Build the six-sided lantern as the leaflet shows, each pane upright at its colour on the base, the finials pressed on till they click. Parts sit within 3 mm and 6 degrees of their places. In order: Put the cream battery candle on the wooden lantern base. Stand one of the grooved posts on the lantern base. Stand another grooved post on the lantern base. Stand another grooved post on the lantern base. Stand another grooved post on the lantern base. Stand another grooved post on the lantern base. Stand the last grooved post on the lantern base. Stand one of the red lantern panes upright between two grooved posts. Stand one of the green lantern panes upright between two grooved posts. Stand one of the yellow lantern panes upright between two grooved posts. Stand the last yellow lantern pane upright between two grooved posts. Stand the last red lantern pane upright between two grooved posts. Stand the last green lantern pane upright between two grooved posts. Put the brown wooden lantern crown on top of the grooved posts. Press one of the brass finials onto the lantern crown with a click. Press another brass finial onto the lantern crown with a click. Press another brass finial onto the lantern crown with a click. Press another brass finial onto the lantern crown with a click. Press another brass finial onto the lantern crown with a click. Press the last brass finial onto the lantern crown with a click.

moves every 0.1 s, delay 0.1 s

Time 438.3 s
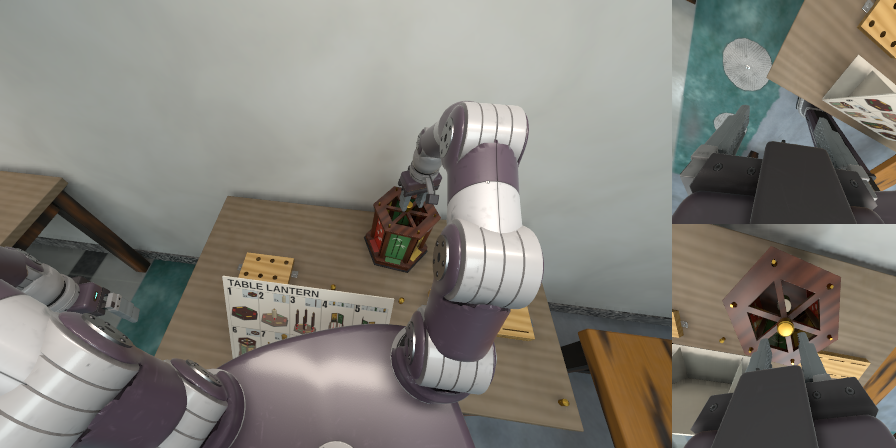C556 R557671377500600502597500526040e550568326 L382660295500600500598500521094e418547273

R498492439e497472465 Le500501500
R498510439
R499529445
R499543453498500499500
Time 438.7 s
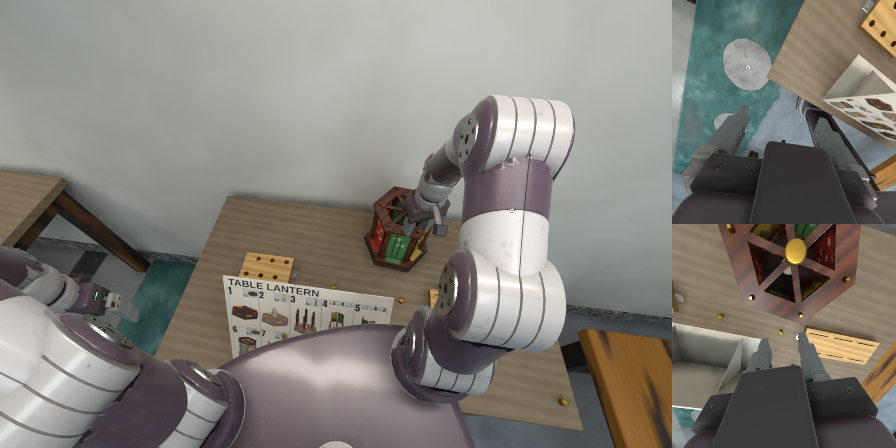C556 R556671353500600502597500526040e550557312 L382660296500600500598500521094e418548274

R499551460
R500555466
R500558471e508541522 Le500499500
R500560476e507550516 Le500499500
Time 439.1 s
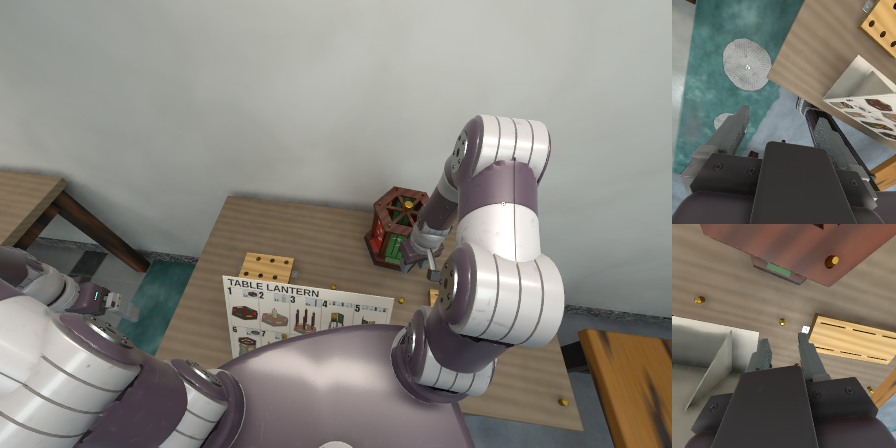C556 R556693336500600500597500526040e551566316 L382660295500600500598500521094e418548273

R500561483
R501559488e509555526
R501548493
R501534498
